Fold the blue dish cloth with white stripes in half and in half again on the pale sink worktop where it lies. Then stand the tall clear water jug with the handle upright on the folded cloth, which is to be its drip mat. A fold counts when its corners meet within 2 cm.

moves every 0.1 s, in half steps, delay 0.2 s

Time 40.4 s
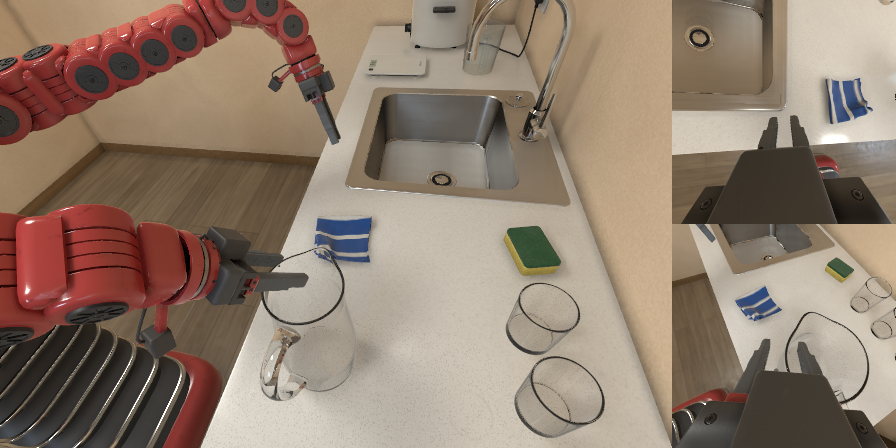C547 R474594317546574548572500431040e399567279 L489611419531591471487474404018e420547424

hold
hold
hold
hold
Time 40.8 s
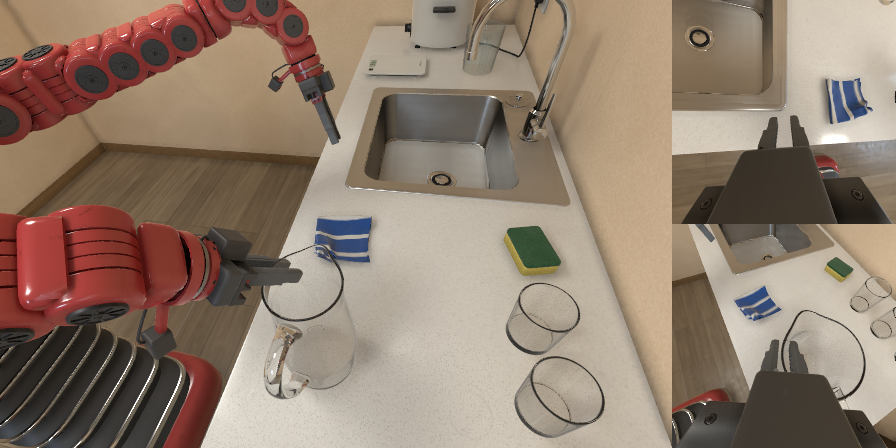C547 R474594317546574548572500431011e399567279 L489611419531591471487474404018e420547424

hold
hold
R494478500
R496458499
R496436499
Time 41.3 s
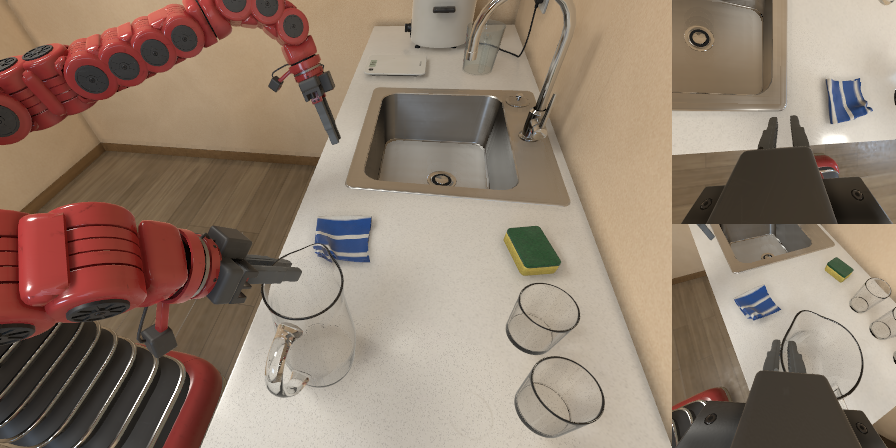C547 R474594317546575548573499431010e399566279 L489611419531591471487474404018e420547424

R495424498
R496422495
R496430493e507446477
R497448497e506456481
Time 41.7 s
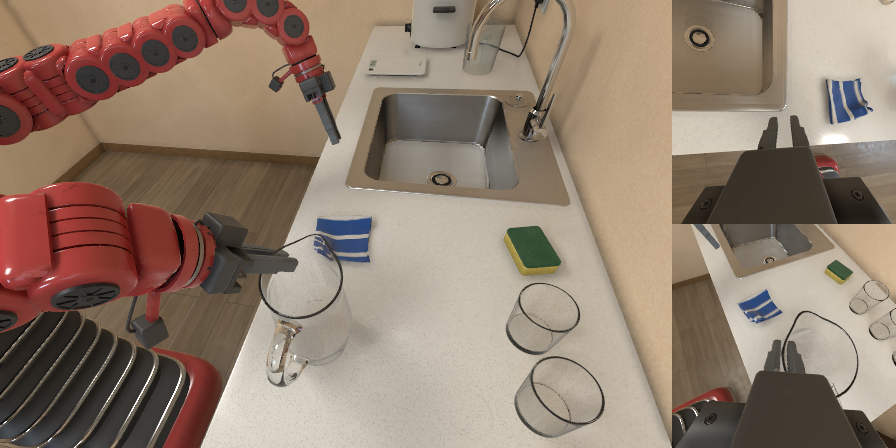C547 R474588318545575549573502431008e401561277 L489611419531591471487474404018e420547424

Re502476487
R496480495
hold
R495488498499500496500
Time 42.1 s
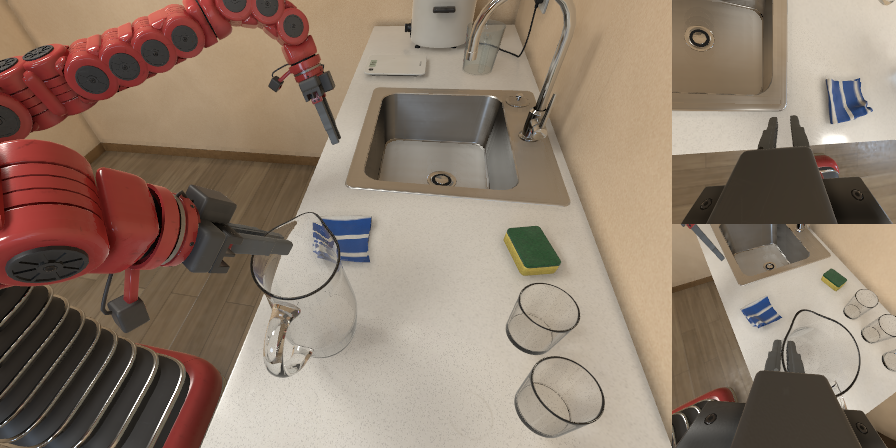C547 R474580317545575549572501431008e402555274 L489611419531591471487474404018e420547424

hold
hold
R497494497
R499494509497500497500
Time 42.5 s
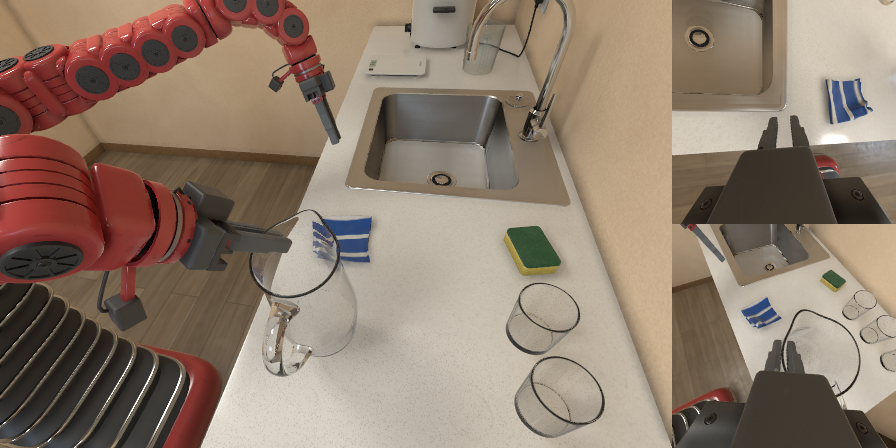C547 R474579317546574549572501431007e401554274 L489611419531591471487474404018e420547424

R502494531
R507492565
R513492595
R517492617
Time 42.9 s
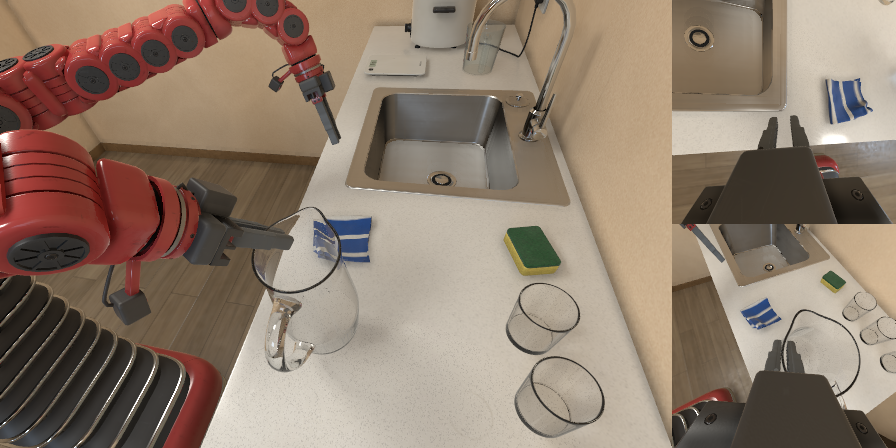C547 R475579319546575548572500431007e402554275 L489611419531591471487474404018e420547424

R520490628
R518490633
R520486633
R520486633e527458609
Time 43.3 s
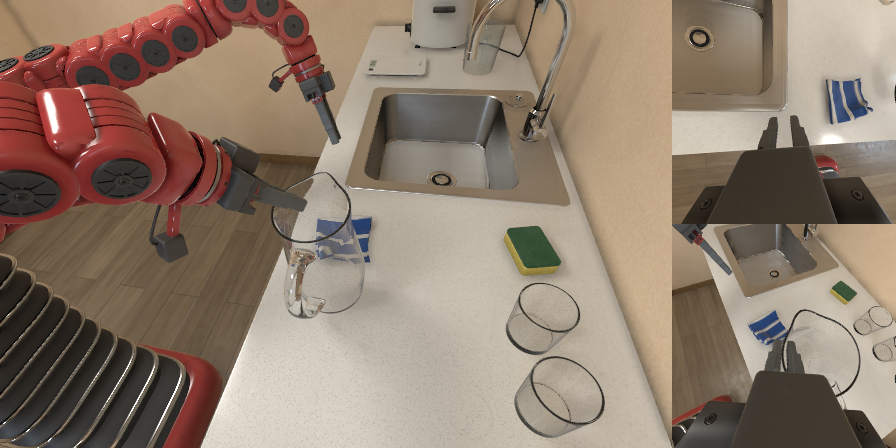C547 R478580338546574549573500431007e404549284 L489611419531591471487474404018e420548424

R520488633
R519496624
R514518603e515514607
R507534570499502496500
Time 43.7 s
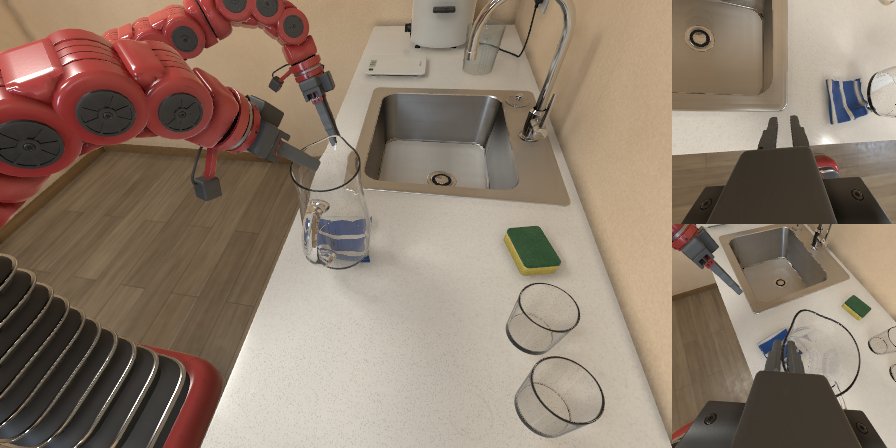C547 R482579359545575549573500431007e408542299 L489611419531591471487474404018e420548424

R500550536
R500558513
R499544504
R499532509 L494494496
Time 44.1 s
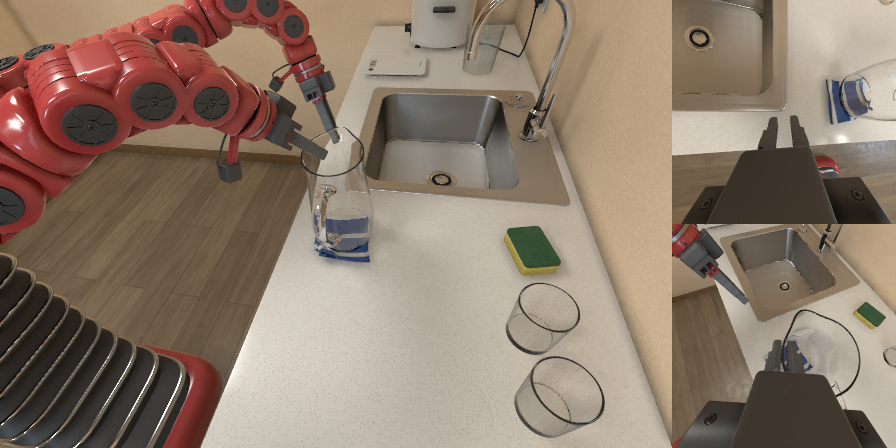C547 R484586371546574548572500431007e410546313 L489611419531591471487474404018e420547424

R498520520
R498508526
R501506527e506478530 Le503496497
R501506523 L497498497
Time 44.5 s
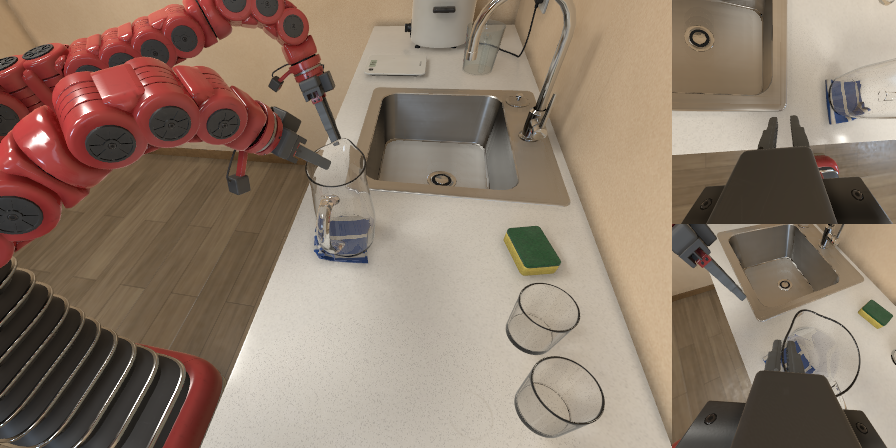C547 R484592373547574548572499431007e410550315 L489611419531591471488474404018e420547424

R499504517
hold
hold
R496502501
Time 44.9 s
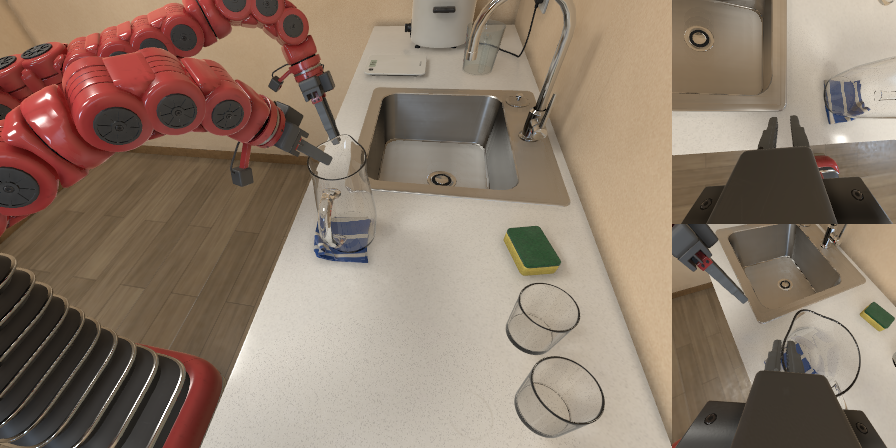C547 R485592377547575546572497431007e410546319 L489611419531591471487474404018e420547423

hold
R496500501
R496484501e504508501 Le501498497
R496466499
R492452490
R491446480
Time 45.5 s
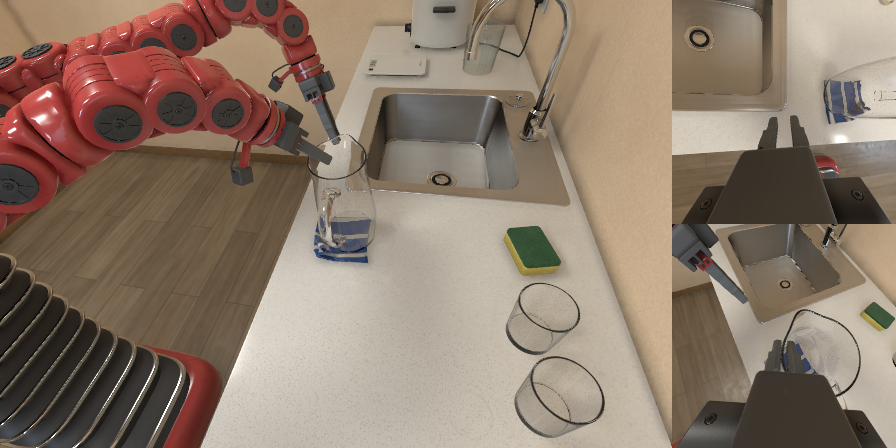C547 R485592377547575546572498431007e410546319 L489611419531591471487474404018e420547423

R488462472
R488488472
R490514478
R495522487
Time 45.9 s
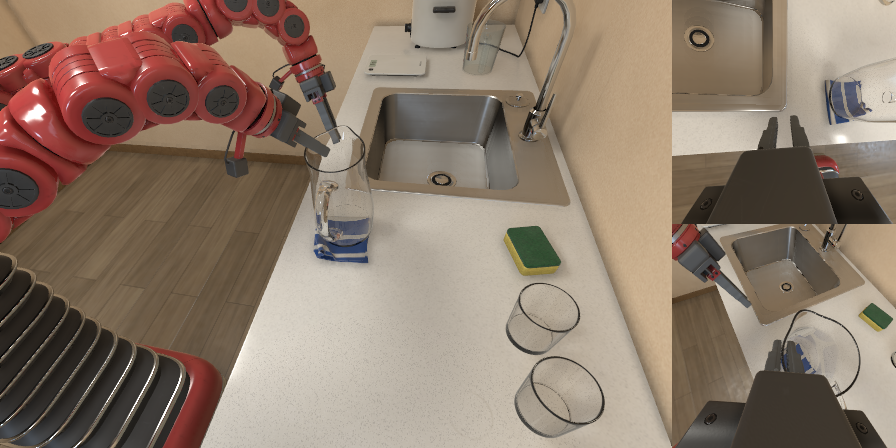C547 R484586376546575548572500431007e410546318 L489611419531591471487474404018e420547424

R496528493
R497518497 L493496498
R497510497
L493496498
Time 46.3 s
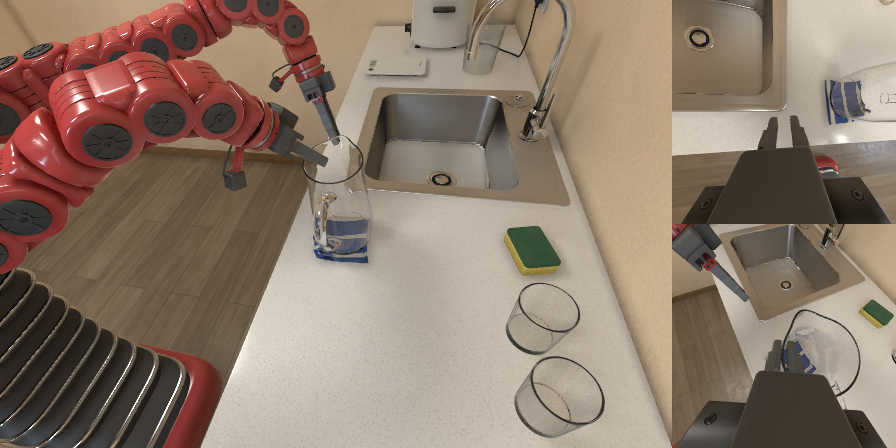C547 R483591373546574548572500431007e409553316 L489611419531591471487474404018e420547424

hold
hold
hold
hold
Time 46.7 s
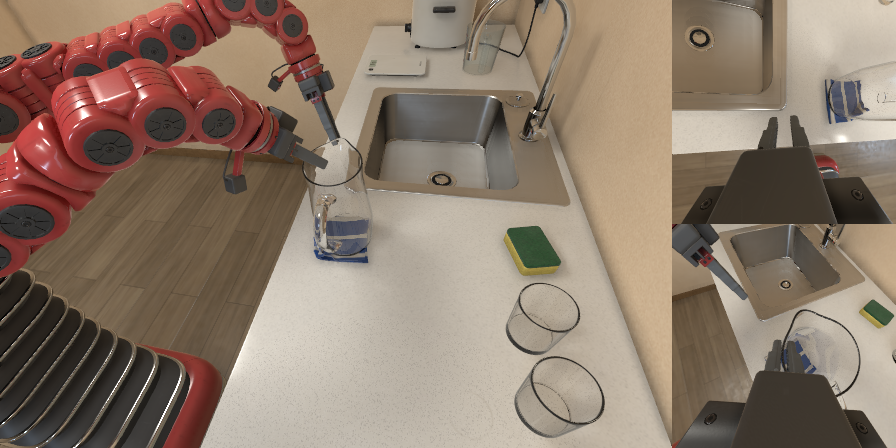C547 R483592373547574548572499431007e409554317 L489611419531591471487474404018e420547424

R499506496501500502533
hold
hold
hold
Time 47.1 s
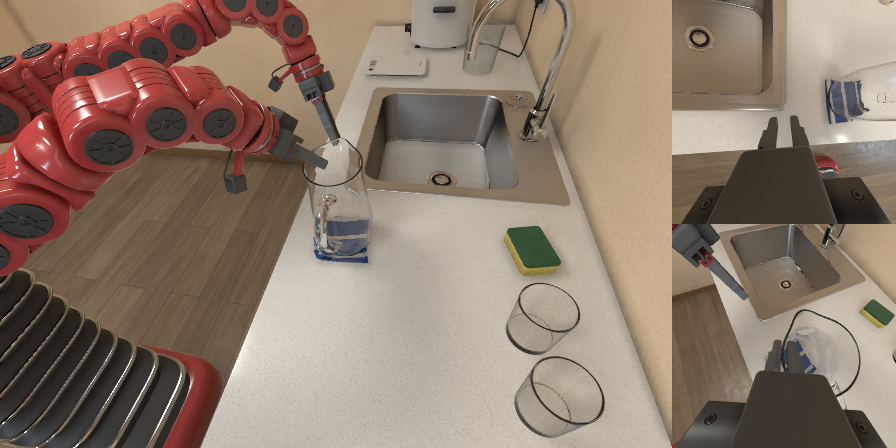C547 R483592373546574548572500431008e409554316 L489611419531591471487474404018e420547424

hold
hold
hold
hold
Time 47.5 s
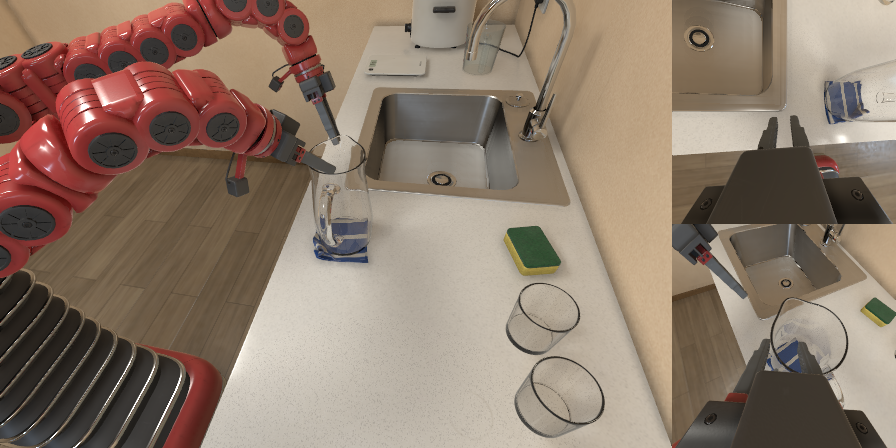C547 R484593373546574548572500431040e409554316 L489611419531591471487474404018e420547423

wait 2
R495486498
R494466496
R494444494
R491428492
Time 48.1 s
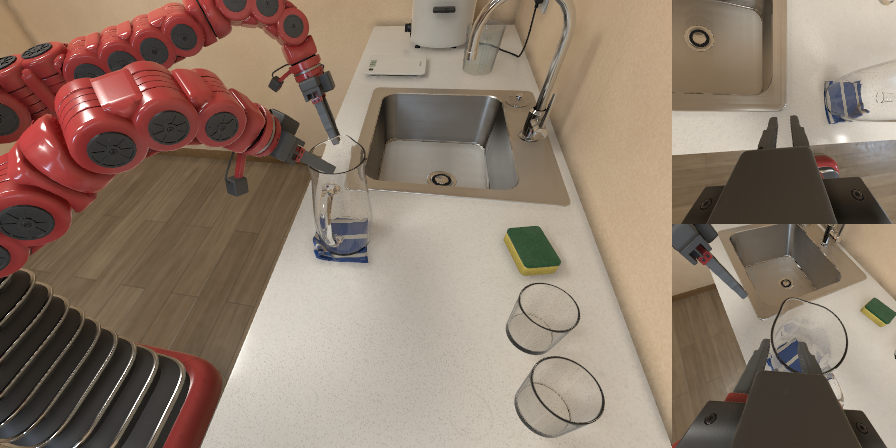C547 R483592373546574548572500431040e409554316 L489611419531591471487474404018e420547424

R490422482500502500500
R490422463499504503500
R490436434497508503500
R490456404494514508500
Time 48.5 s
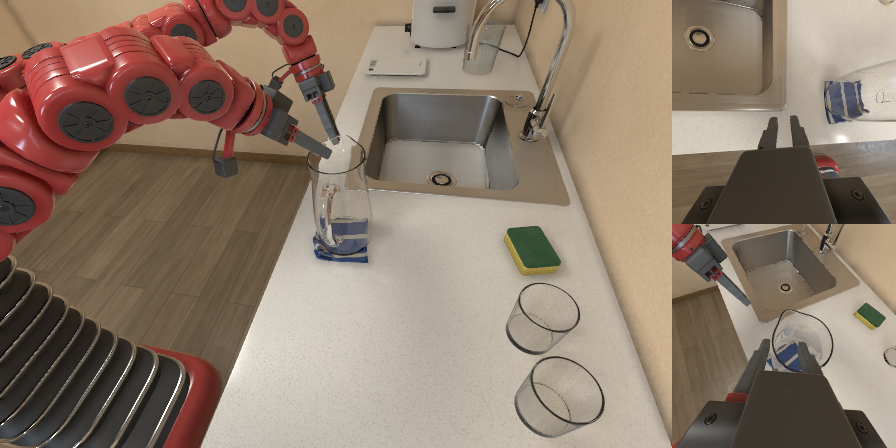C547 R482582372546574548572500431040e409548315 L489611419531591471487474404018e420547424

R491472381492518509500
R493482367491520511500
R493484363491520511500
R495484367491520511500
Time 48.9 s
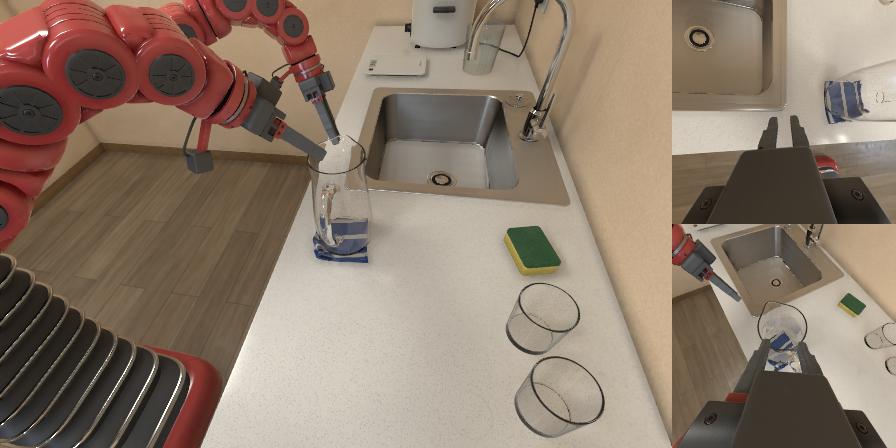C547 R482574357547577543567500425040e409545310 L489611419531591471487474404018e420547424

R493486380491518510500
R494488401492514509500e503478448 Le501498497
R494492428494510506500e502480455
hold
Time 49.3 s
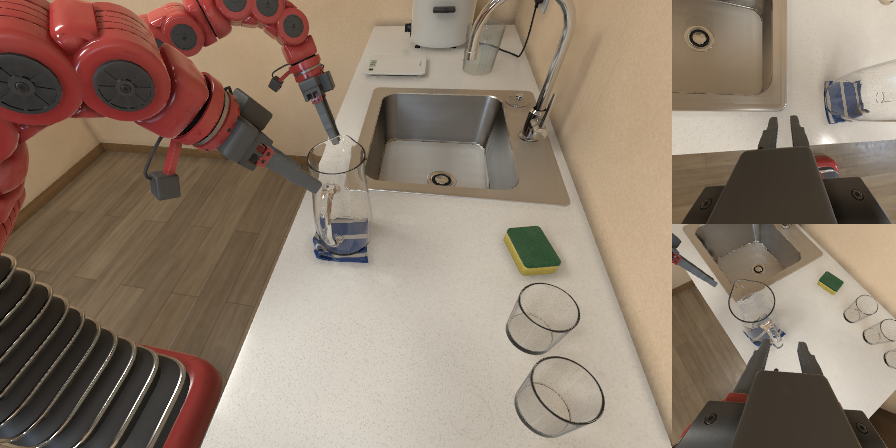C547 R481572337547581534559500419040e410545301 L489611419531591471487474404018e420547424

R495496480
hold
hold
hold
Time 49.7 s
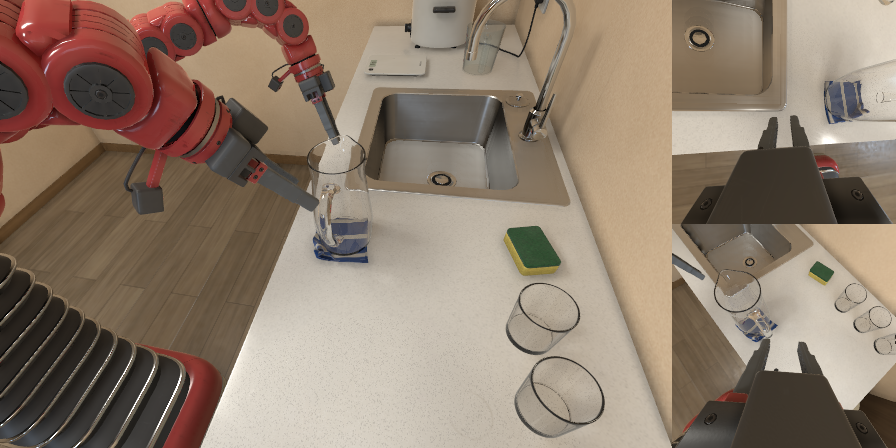C547 R481572330547583531556500417040e410542296 L489611419531591471487474404018e420547424

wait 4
R497498497
hold
hold
hold
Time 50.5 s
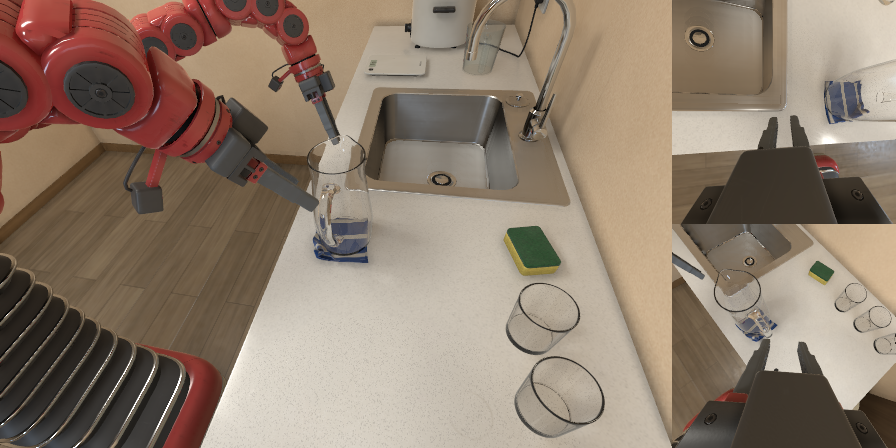C547 R481572330546583531556500417040e410542295 L489611419531591471487474404018e420547424

hold
hold
hold
hold
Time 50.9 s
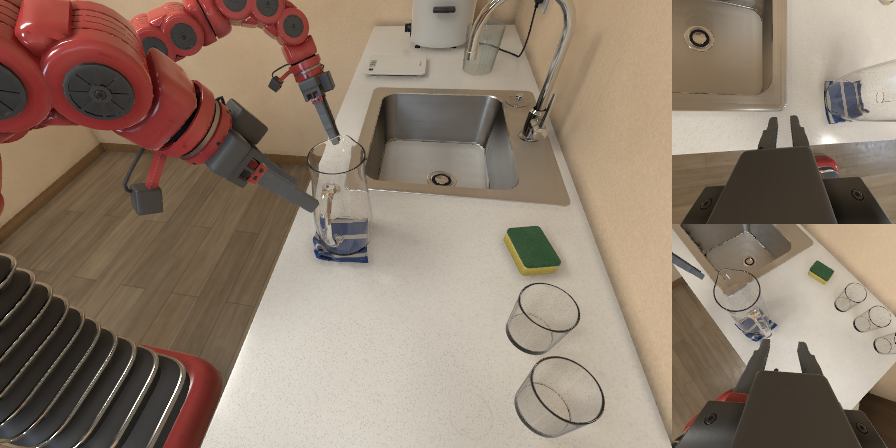C547 R481572330546583531556500417040e410542295 L489611419531591471487474404018e420547424

hold
hold
hold
hold
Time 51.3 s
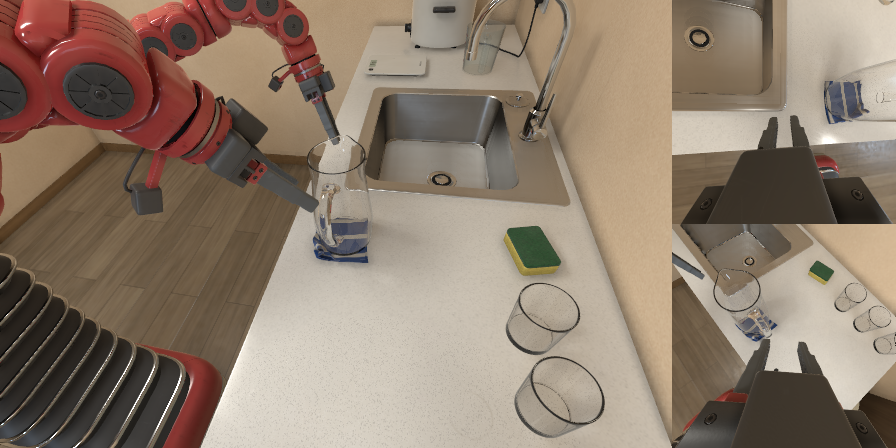C547 R481572330546583531556500417040e410542295 L489611419531591471487474404018e420547424

done
